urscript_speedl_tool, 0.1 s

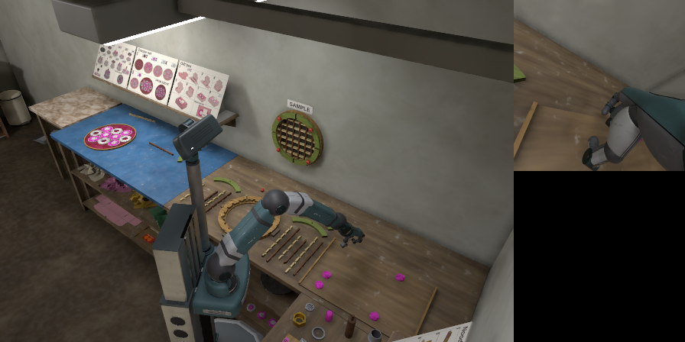R 431 1314 1207, 0 100 0, 93 0 37, 30, tips 15 16 107, 16 78 108, 6 43 74. Base. Camera 1393, -1 59 81, 100 1 0

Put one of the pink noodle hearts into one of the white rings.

speedl(in_tool([-0.189, 0.132, 0.023, 0.03, 0.03, 0.31]), a=5)
rq_move(175)
set_thumb([0.000, 0.000, 0.000])
set_index([0.000, 0.000, 0.000])
set_middle([0.000, 0.000, 0.000])
set_base([0.000, 0.000, 0.00])
